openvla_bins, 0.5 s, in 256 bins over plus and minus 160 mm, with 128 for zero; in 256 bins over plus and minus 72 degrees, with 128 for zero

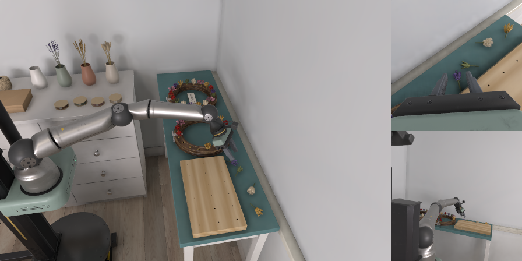R 167 103 1177, 51 77 39, -39 61 -69, 45. Base. Camera 928, 2 -74 -67

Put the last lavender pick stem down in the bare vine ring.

131 155 151 128 127 128 103 128 128 128
